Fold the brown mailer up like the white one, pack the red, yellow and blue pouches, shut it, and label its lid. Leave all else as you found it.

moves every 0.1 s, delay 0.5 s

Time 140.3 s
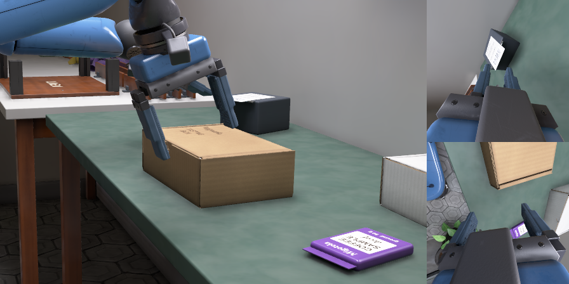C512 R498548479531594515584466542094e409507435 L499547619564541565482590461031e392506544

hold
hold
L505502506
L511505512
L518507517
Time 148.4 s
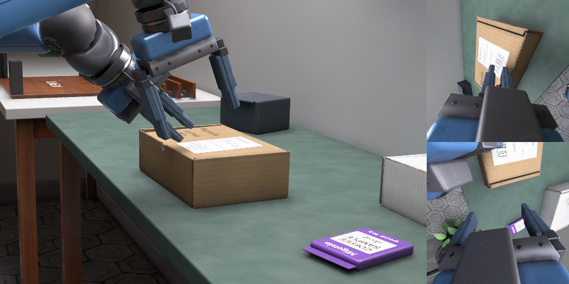C512 R498541479531594515584466542094e410507436 L492551509566567534440574470015e390507538

L500510501
L498504501
L499499501
R501500500 L503494503
L515493508
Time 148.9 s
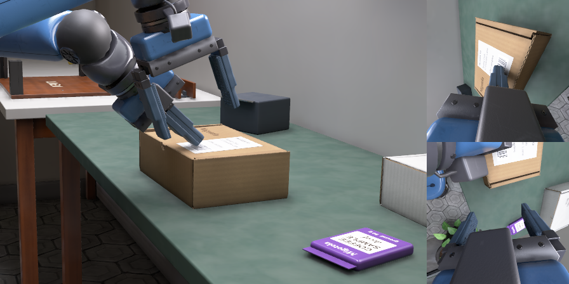C512 R498541479531594515584466542094e410507436 L497555512567567532440574471000e392506537

L525497511
L520505508
L509509504
L502507501
L499505501
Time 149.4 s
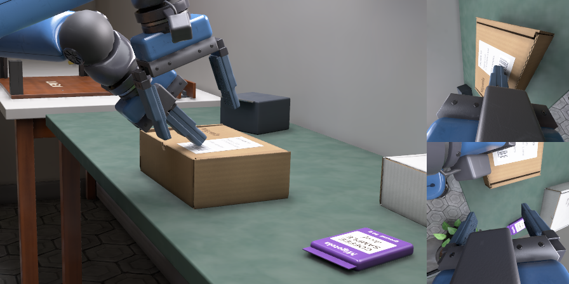C512 R498541479531594515584466542094e410507436 L498554513567567532439574472000e392506537

L500500501
L503495503
L515494508
L525497511
L519504508
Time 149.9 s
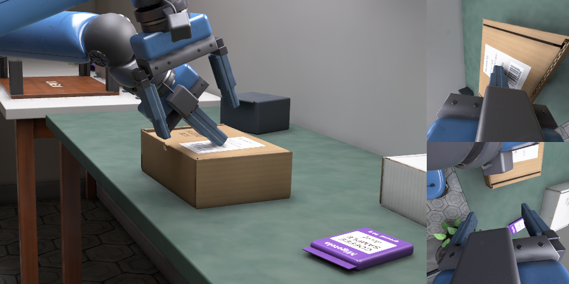C512 R498541479531594515584466542094e410507436 L505555516567566532440575472000e397506535

L508509504
L502506501
hold
hold
hold
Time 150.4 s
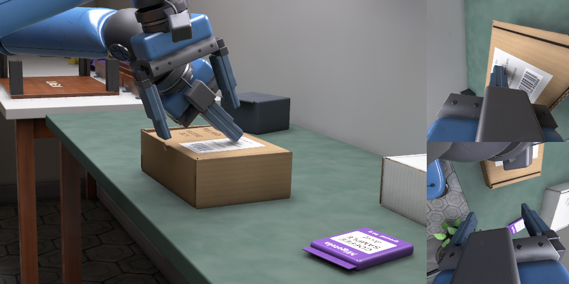C512 R498541479531594515584466542094e411507436 L513554519567567532439574471000e401505534

L498495500
L495484498
L488470494
L480462491500500500540
L474460489500500500540
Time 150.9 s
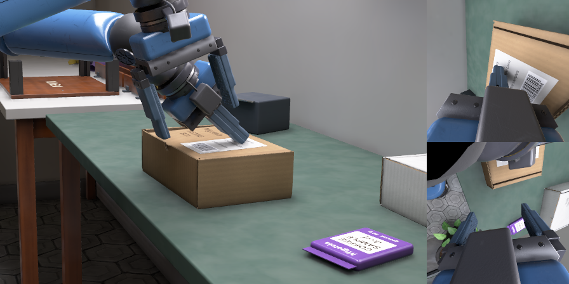C512 R498541479531594515584466542094e410507436 L514555520567566532440575472000e403505534

L472464488500500500540
L476472489500500500540
L483480492500499500540
L490489496500499500540
L497496499500500500540
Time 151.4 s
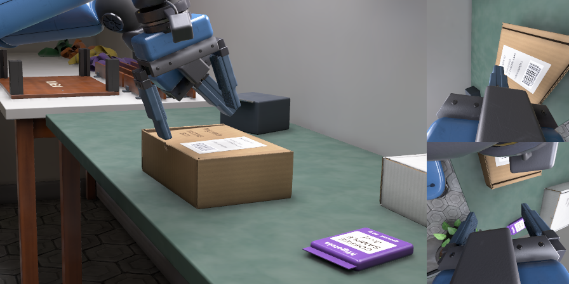C512 R498541479531594515584466542094e411507436 L506539516567567532439574471000e397506535

L500500500500500500540
L500500500500500500540
hold
hold
hold
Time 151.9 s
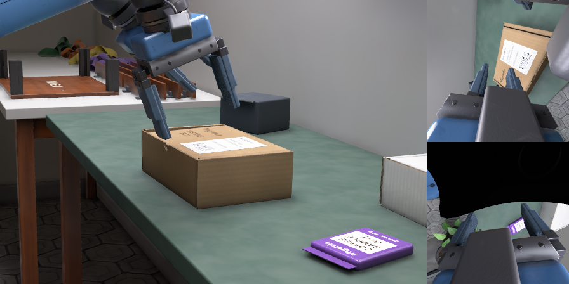C512 R498541479531594515584466542094e411507436 L498530513567567532439574471046e393506536

hold
hold
hold
hold
hold
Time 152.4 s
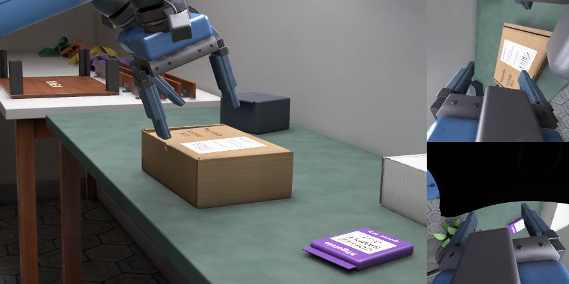C512 R498541479531594515584466542094e411507436 L498530513567567532439574471094e393506536

hold
hold
hold
hold
hold
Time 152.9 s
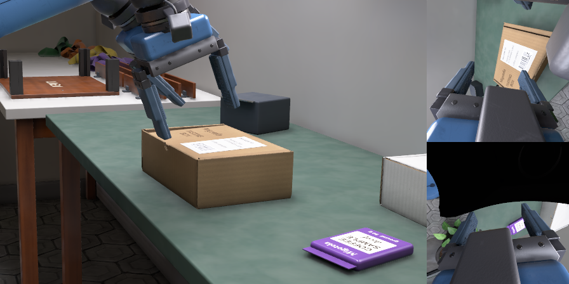C512 R498541479531594515584466542094e411507436 L498530513567567532439574471094e393506536

hold
hold
hold
hold
hold
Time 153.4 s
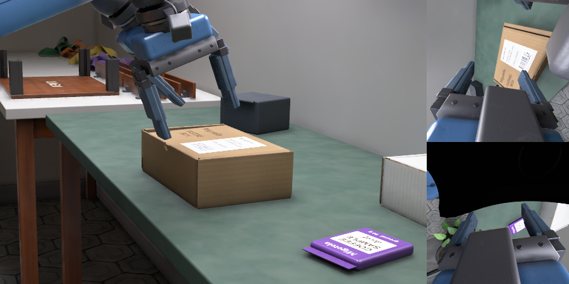C512 R498541479531594515584466542094e411507436 L498530513567567532439574471094e393506536

done
